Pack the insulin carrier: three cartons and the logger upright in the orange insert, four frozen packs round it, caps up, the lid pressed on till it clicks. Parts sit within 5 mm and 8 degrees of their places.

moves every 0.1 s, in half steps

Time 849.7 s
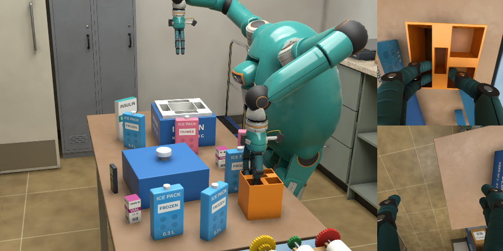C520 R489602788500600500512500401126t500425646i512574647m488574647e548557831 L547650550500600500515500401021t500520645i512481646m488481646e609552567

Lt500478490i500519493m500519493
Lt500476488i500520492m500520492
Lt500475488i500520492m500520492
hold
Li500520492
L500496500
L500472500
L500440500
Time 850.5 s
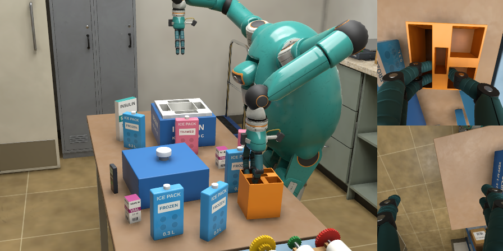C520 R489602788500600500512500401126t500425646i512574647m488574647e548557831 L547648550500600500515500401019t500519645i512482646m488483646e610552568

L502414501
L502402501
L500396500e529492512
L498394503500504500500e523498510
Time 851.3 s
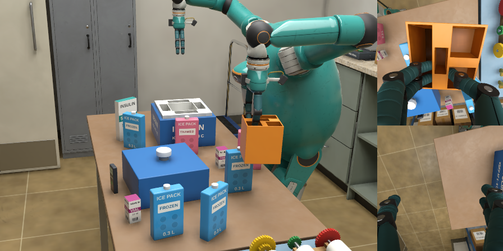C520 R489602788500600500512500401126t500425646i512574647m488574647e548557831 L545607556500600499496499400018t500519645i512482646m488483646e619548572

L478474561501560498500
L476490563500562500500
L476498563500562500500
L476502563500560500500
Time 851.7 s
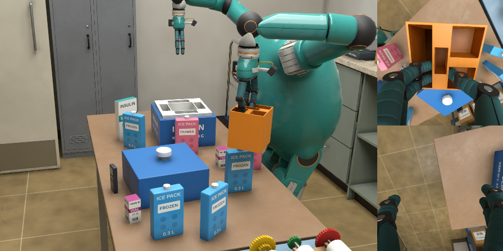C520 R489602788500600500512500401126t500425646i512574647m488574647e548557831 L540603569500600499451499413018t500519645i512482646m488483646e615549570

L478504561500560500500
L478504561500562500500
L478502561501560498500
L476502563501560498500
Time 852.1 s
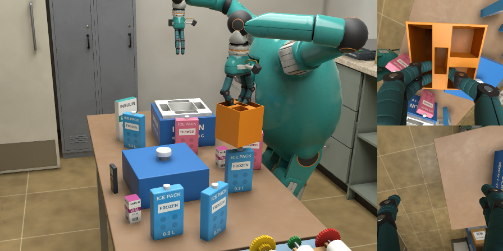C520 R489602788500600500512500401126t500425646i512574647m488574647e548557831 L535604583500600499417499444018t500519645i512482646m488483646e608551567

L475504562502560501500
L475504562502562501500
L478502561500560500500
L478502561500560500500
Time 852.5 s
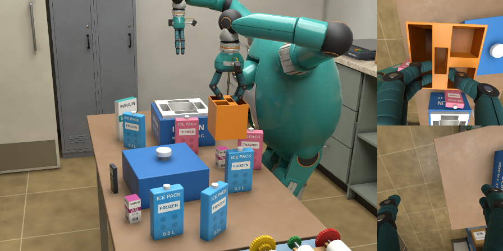C520 R489602788500600500512500401126t500425646i512574647m488574647e548557831 L529605597500600499401500487018t500519645i512482646m488483646e597553565

L476502563501560498500
L475504562501560498500
L475504562502562501500e434508504
L476502563502560501500
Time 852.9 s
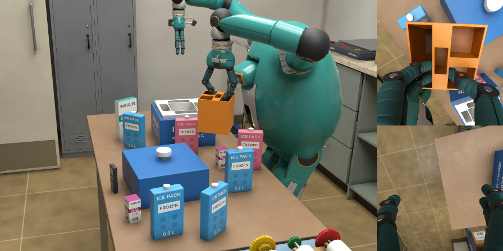C520 R489602788500600500512500401126t500425646i512574647m488574647e548557831 L524606611500600500406500533018t500519645i512482646m488483646e582556564

L476502563500560500500
L478502561500560500500
L476502563500560500500
L476502563502560501500
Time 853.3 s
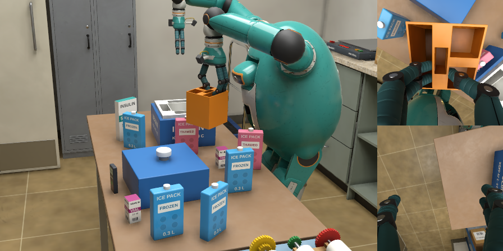C520 R489602788500600500512500401126t500425646i512574647m488574647e548557831 L519606625500600499430501572018t500519645i512482646m488483646e565559567

L476502563502560501500
L476502563500560500500
L476504563500560500500e430508537
L476504563501562498500
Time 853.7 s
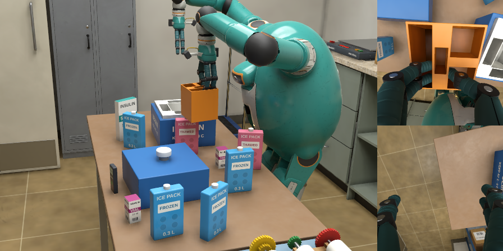C520 R489602788500600500512500401126t500425646i512574647m488574647e548557831 L514607639500600499470501595018t500519645i512482646m488483646e549562574

L476502563502562501500
L476504563502560501500
L476502563500560500500
L476502563500560500500
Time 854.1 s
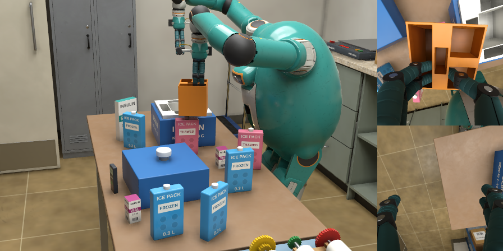C520 R489602788500600500512500401126t500425646i512574647m488574647e548557831 L508608653500600499516501599018t500519645i512482646m488483646e535565585

L478502564502560501500
L478502564502560501500e459492552
L478502564501560498500e465478554
L478502564501562498500e466490557
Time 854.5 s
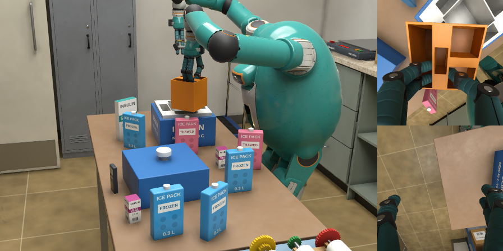C520 R489602788500600500512500401126t500425646i512574647m488574647e548557831 L504609667500600499559500581018t500519645i512482646m488483646e525564597

L478504561502562501500e466504557
L478506561502560501500
L478506561502560501500
L479508560502558501500
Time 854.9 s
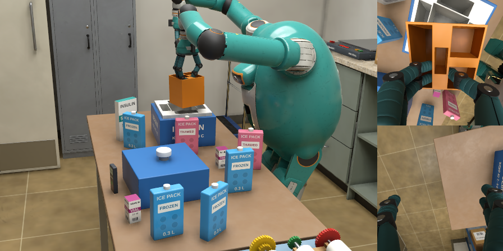C520 R489602788500600500512500401126t500425646i512574647m488574647e548557831 L499610679500600499586500551018t500519645i512482646m488483646e518565610

L483518548502546501500
L487524533500532500500
L495518516500516500500
L499510504502506501500
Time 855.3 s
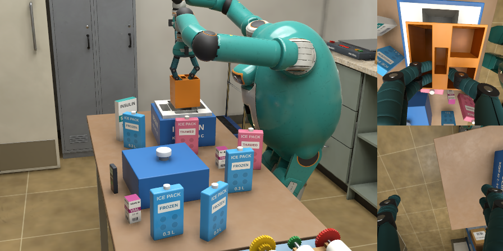C520 R489602788500600500512500401126t500425646i512574647m488574647e548557831 L496614689500600499598500522018t500519645i512482646m488483646e514568618

hold
hold
hold
hold
L496500499
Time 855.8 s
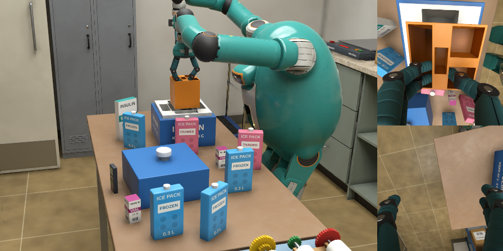C520 R489602788500600500512500401126t500425646i512574647m488574647e548557831 L496615689499600500598501521018t500519645i512482646m488483646e514569617

L491502498503498500500
L490504497
L491504498502500501500
L496508499
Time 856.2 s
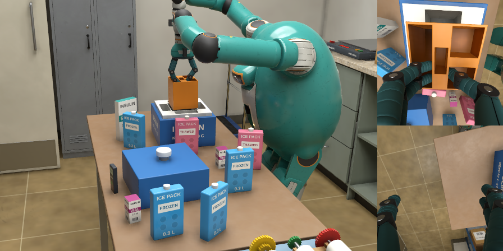C520 R489602788500600500512500401126t500425646i512574647m488574647e548557831 L494615688500600501598500522018t500519645i512482646m488483646e515570616

L500510500
L500510500
L500508500
hold
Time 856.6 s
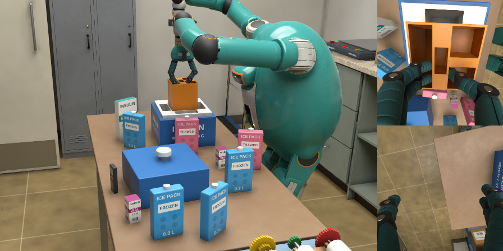C520 R489602788500600500512500401126t500425646i512574647m488574647e548557831 L494617688499600501598501521018t500519645i512482646m488483646e514571616

hold
L500502500
L500520500
L500540500
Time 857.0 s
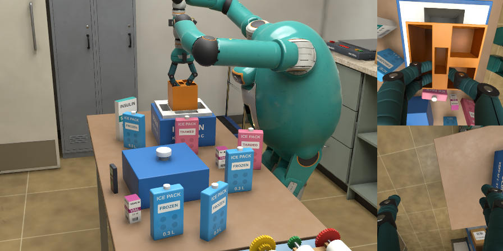C520 R489602788500600500512500401126t500425646i512574647m488574647e549557831 L494621688499600501598501521018t500519645i512482646m488483646e514572616

L499560502
L500574500
L500578500
L500572500
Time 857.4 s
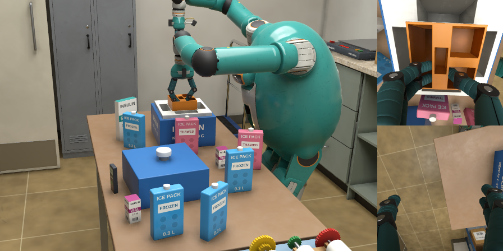C520 R489602788500600500512500401126t500425646i512574647m488574647e548557831 L494635688499600501598501521018t500519645i512482646m488483646e514580615

L500556500
L500538500
L500520500
hold
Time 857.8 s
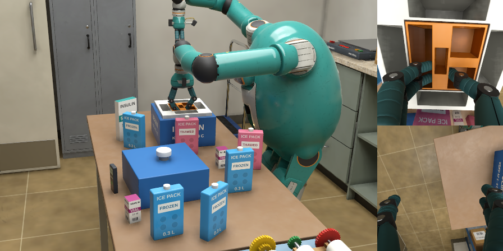C520 R489602788499600500512500401126t500425646i512574647m488574647e548557831 L494644688499600501598501521018t500519645i512483646m488483646e514586615

hold
Lt500487495i500510497m500510497
L500498500t500500499i500501500m500501500
Lt500502500i500499500m500499500
L500496500t500502500i500497500m500497500
L500476500t500502500i500496500m500496500
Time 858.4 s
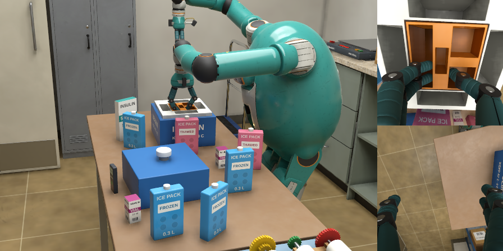C520 R489602788500600500512500401126t500425646i512574647m488574647e548557831 L494643688499600501598501521023t500522645i512481646m488481646e514585615

L500460500t500502500
L500470500
Li500498500m500498500
Lt500501500m500498500
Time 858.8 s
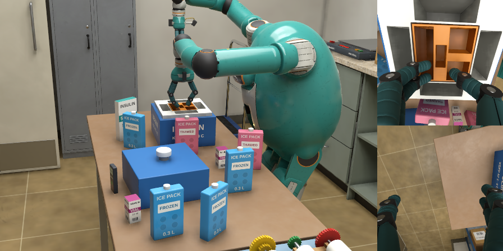C520 R489602788500600500512500401126t500425646i512574647m488574647e548557831 L494638688499600501598501521028t500523645i512477646m488478647e514582615

hold
L500496500500498500500t500505500i500496500m500495500
L503480492500494500500t500513500i500487500m500487500
L509462482498486499500
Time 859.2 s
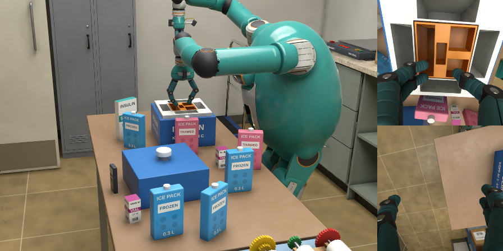C520 R489602788500600500512500401126t500425646i512574647m488574647e548557831 L494636688499600501597501523037t500528645i512473647m488473647e514581615

L524462460494470498500
L534470440492454497500
L539482431491446495500
L539494427491444495500
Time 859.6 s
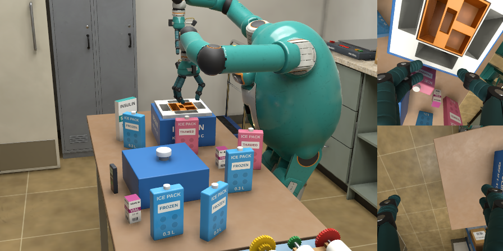C520 R489602788500600500512500401126t500425646i512574647m488574647e549557831 L501629676501600497585501552055t500536645i512464647m488464647e518577606

L539502427492446494500
L541504425493446492500
L541504425495444491500e544488438
L539504427495444491500
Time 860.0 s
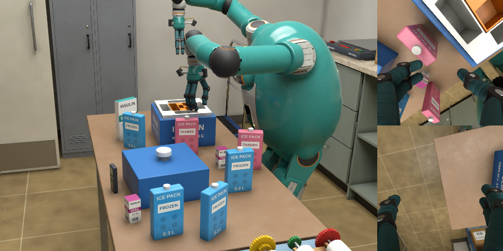C520 R489602788500600500512500401126t500425646i512574647m488574647e548557831 L510630660508599494557500582055t500537645i512464647m488464647e527575591

L539506427495444491500
L539506427496444489500
L541508428497444490500
L541512425497444490500
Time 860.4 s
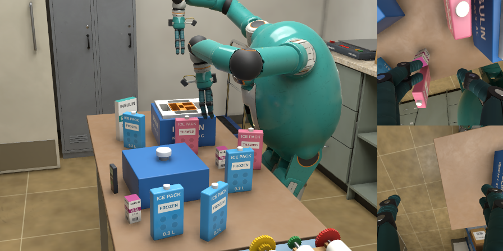C520 R489602788500600500512500401126t500425646i512574647m488574647e549558831 L520632641518598498512500599055t500537645i512464647m488464647e541574577

L541524425499446489500
L540540430500448490500
L533560442501456493500
L522572456501468496500
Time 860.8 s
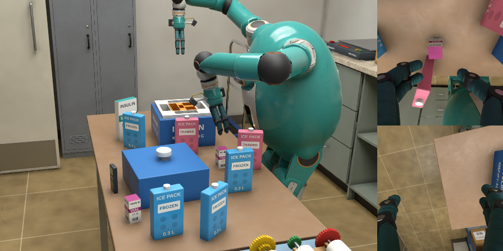C520 R489602788499600500512500401126t500425646i512574647m488574647e548558831 L528642627524597506476500597055t500537645i512464646m488464647e559574567

L511568476500482497500
L505556491
L501534498500498500500
L500516500
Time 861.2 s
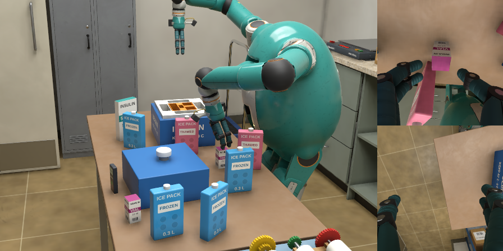C520 R489602788500600500512500401126t500425646i512574647m488574647e548558831 L529652625525597508470500595055t500537645i512464647m488464647e562578565

hold
hold
hold
L503518502500502500500t500496501i500505500m500505500e496502502
L505534504500504500500
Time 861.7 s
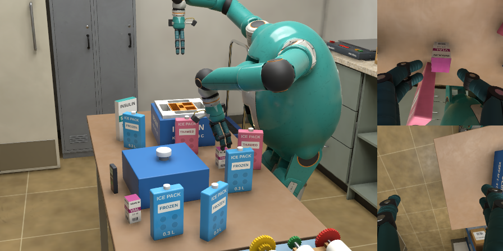C520 R489602788500600500512500401126t500425646i512574647m488574647e548557831 L529654625525597508471500596054t500536645i512465647m488465647e561578565

L502538504t500496500i500505500m500505500
L502534501t500495500i500505500m500505500
L500520500t500495500i500505500m500505500
Lt500495500i500505500m500505500
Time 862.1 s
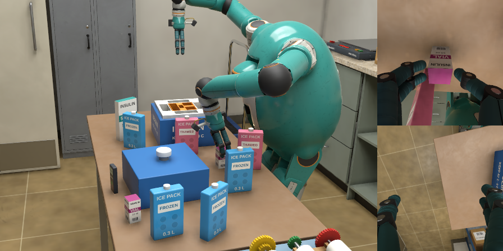C520 R489602788500600500512500401126t500425646i512574647m488574647e548557831 L529661626525597507472500596044t500531645i512470647m488470647e560582566

L500502500t500495500i500505500m500505500
Lt500495500i500505500m500505500
L500500500t500495500i500505500m500505500
Lt500495500i500505500m500505500
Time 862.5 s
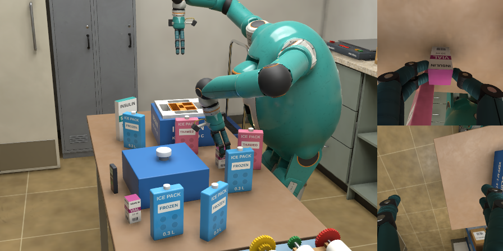C520 R489602788500600500512500401126t500425646i512574647m488574647e548557831 L529661626525597507472500596032t500525646i512475647m488476647e560582566

Lt500497499i500502499m500502499
Lt500492497i500505498m500505498
Lt500487495i500509497m500509497
Li500510497m500510497
Lt500487496
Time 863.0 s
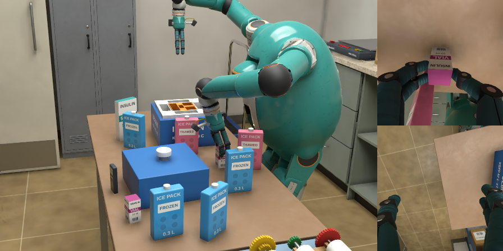C520 R489602788500600500512500401126t500425646i512574647m488574647e548557831 L529661626525597507472500596030t500524645i512476646m488476646e560582566

Li500510497m500510497
hold
Lt500488496
L500496500
L500472500
L500444500
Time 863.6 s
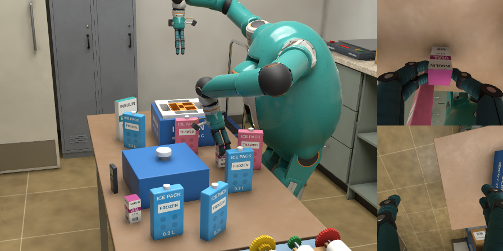C520 R489602788500600500512500401126t500425646i512574647m488574647e548557831 L529660626525597507472500596029t500523645i512476646m488477646e561581566

L502422501
L502408501
L499400502
L497398508
